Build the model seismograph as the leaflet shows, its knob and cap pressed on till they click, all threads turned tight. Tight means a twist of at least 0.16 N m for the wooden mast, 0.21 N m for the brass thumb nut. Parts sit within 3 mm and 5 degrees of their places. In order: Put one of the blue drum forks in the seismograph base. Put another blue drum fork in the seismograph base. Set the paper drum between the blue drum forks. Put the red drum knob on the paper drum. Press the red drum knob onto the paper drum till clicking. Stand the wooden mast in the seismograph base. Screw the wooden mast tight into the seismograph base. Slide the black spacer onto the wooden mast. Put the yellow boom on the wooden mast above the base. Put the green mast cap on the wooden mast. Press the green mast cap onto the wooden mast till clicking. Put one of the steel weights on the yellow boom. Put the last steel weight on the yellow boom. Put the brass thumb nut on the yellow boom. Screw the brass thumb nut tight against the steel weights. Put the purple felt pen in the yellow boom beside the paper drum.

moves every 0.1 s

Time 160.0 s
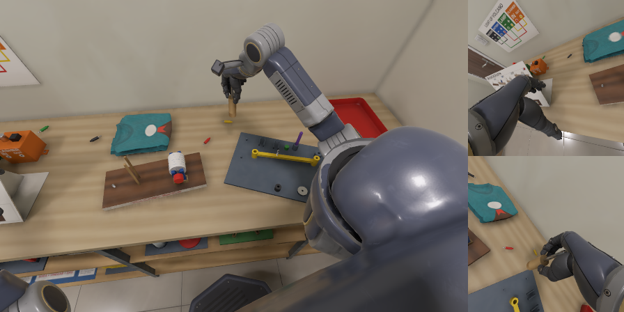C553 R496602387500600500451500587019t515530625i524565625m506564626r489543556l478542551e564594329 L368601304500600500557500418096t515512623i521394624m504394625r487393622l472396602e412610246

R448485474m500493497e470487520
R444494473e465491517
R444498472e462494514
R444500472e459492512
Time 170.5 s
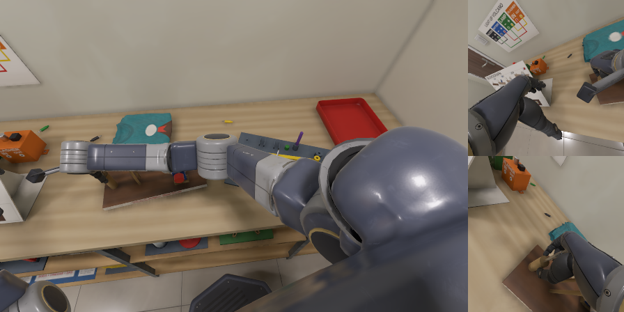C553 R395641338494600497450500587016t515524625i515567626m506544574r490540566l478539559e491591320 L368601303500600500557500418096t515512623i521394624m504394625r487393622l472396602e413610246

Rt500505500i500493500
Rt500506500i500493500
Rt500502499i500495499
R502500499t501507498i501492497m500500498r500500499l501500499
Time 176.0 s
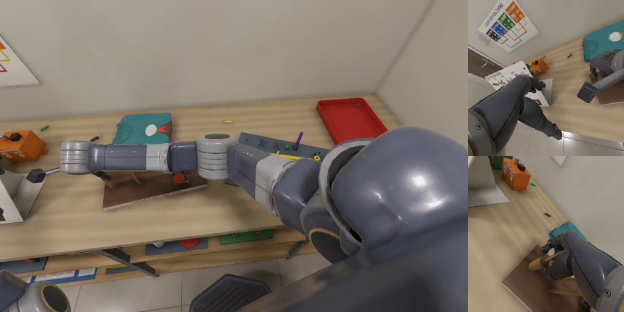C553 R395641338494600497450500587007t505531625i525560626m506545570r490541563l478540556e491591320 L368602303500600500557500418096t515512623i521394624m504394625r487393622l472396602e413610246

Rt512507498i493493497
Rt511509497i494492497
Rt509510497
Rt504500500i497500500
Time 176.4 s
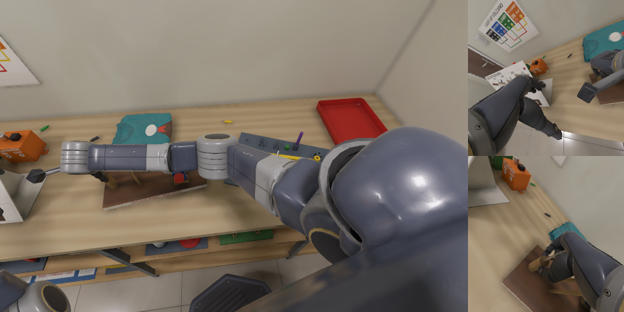C553 R395641338494600497450500587012t515528625i516564626m506545570r490541563l478540556e491591320 L368601303500600500557500418096t515512623i521394624m504394625r487393622l472396602e413610246

Rt502497500i498503500
Rt501496500i499504500
Rt498496500i501503500
Rt491499500i508501500
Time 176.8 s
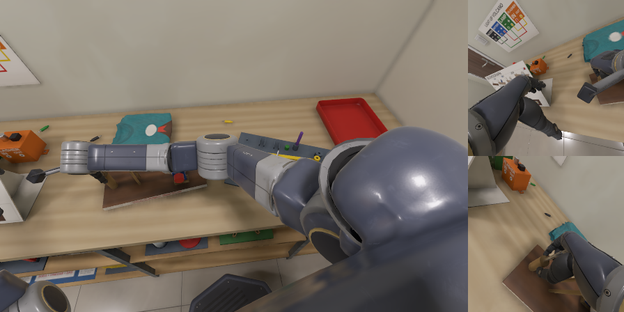C553 R395641338494600497450500587017t516524625i515568626m506545570r490541563l478540556e491591320 L368601303500600500557500418096t515512623i521394624m504394625r487393622l472396602e413610246

Rt485504500i513497500
Rt484508500i514493500
Rt491508500i508492500
Rt500509499i501491499
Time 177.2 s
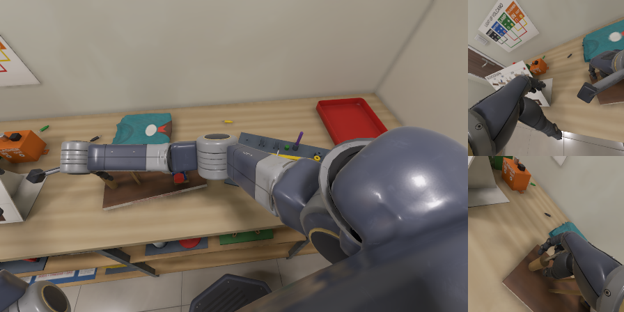C553 R395641338494600497450500587009t498530625i531562626m506545570r490541563l478540556e491591320 L368601303500600500557500418096t515512623i521394624m504394625r487393622l472396602e413610246

Rt507510499i495490498
Rt508510499i494490497
Rt508505500i495493498
Rt509505500i495494498
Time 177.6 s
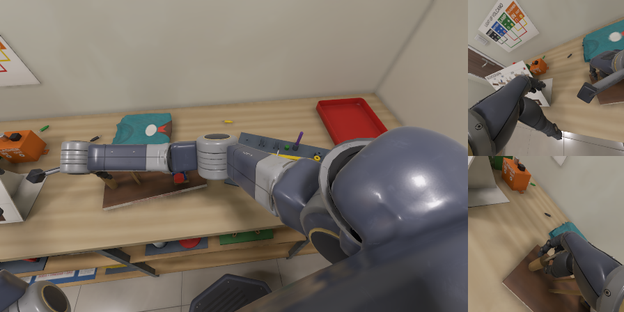C553 R395641338494600497450500587002t501534625i528558626m506545570r490541563l478540556e491591320 L368601303500600500557500418096t515512623i521394624m504394625r487393622l472396602e413610246

Rt510505499i495494497
Rt511505499i494494497
Rt511506498i493494497
Rt512507498i493493497
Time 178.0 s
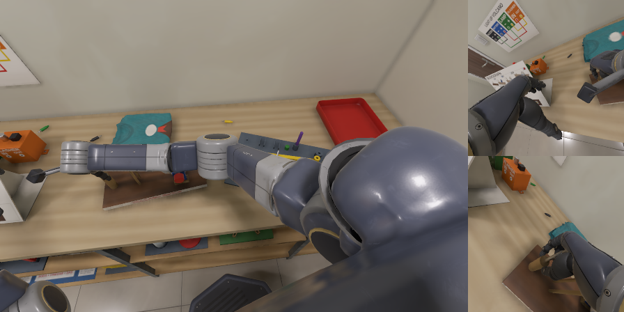C553 R395641338494600497450500587008t506530625i523562626m506545570r490541563l478540556e491591320 L368602303500600500557500418096t515512623i521394624m504394625r487393622l472396602e413610246

Rt511508497i494492497
Rt510510497i496491497
hold
Rt503499500i499502500
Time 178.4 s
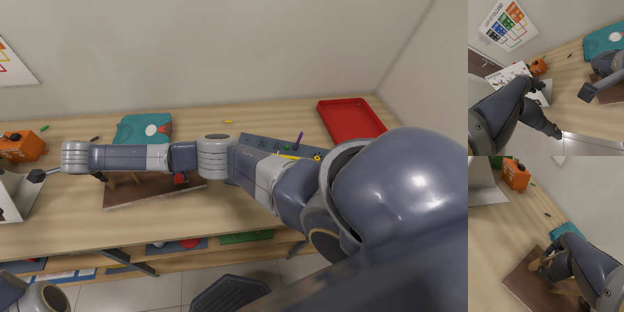C553 R395641338494600497450500587012t515528625i515564626m506545570r490541563l478540556e491591320 L368601303500600500557500418096t515512623i521394624m504394625r487393622l472396602e413610246

Rt501496499i499505500
Rt500496500
Rt494497500i504502500
R501500500t488501500i512498500
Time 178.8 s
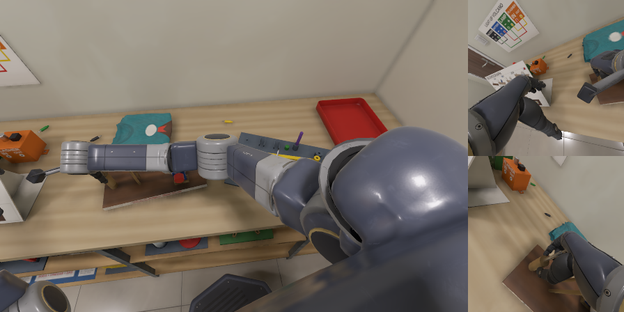C553 R395641338494600497450500587018t515524625i516568626m506545570r490541563l478540556e491591320 L368601303500600500557500418096t515512623i521394624m504394625r487393622l472396602e413610246

Rt484506500i515494500
Rt488509500i511492500
Rt496509500i504492499
Rt504510499i497491498
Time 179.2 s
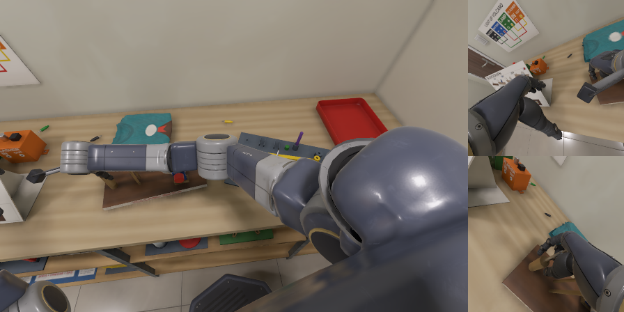C553 R395641338494600497450500587006t499531625i531560626m506545570r490541563l478540556e491591320 L368601303500600500557500418096t515512623i521394624m504394625r487393622l472396602e413610246

Rt508510499i494490498
Rt509506500
Rt509505500i496494498
Rt508504499i495495497
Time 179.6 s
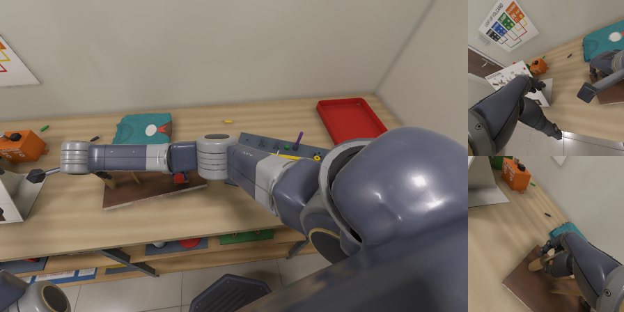C553 R395641338494600497450500587002t502534625i528557626m506545570r490541563l478540556e491591320 L368601303500600500557500418096t515512623i521394624m504394625r487393622l472396602e413610246

Rt509504498i494495497
Rt511505498i494495497
Rt511506498i493494497
Rt511508498i494493498
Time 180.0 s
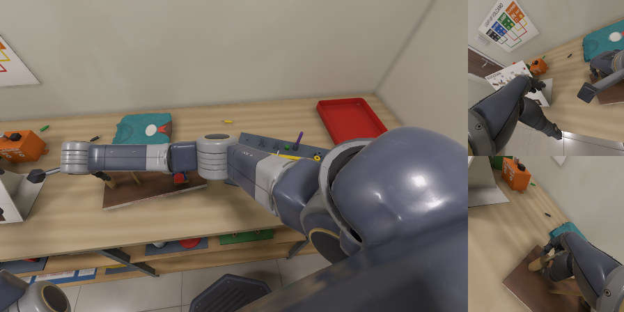C553 R395641338494600497450500587009t508529624i522562626m506545570r490541563l478540556e491591320 L368602303500600500557500418096t515512623i521394624m504394625r487393622l472396602e413610246

Rt511509498i495492498
hold
Rt504500500i497501500
Rt502497500i498503500
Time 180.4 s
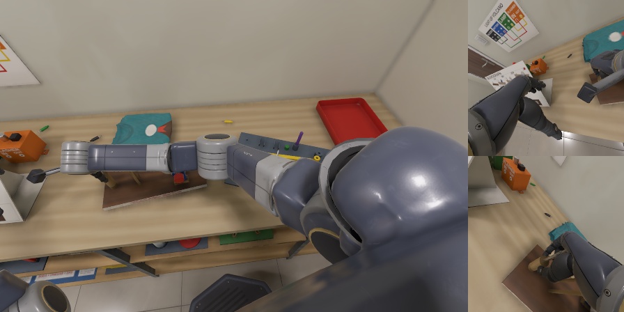C553 R395641338494600497450500587012t515527625i516564626m506545570r490541563l478540556e491591320 L368601303500600500557500418096t515512623i521394624m504394625r487393622l472396602e413610246

Rt502495500i499504500
Rt497496499i502503499
Rt490500500i509500500
Rt484505500i514496500
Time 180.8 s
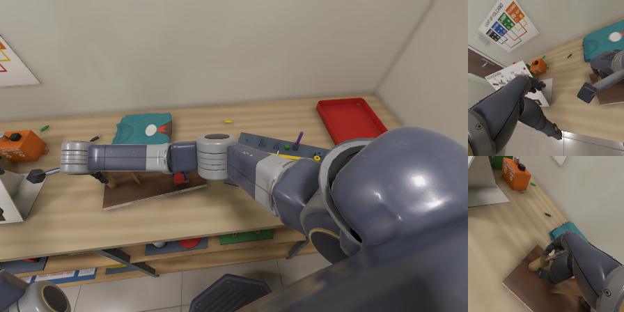C553 R395641338494600497450500587018t512523625i518568626m506545570r490541563l478540556e491591320 L368601303500600500557500418096t515512623i521394624m504394625r487393622l472396602e413610246

Rt485508500i514493500
Rt493508499i507492499
Rt501509499i499491499
Rt507510499i494490498
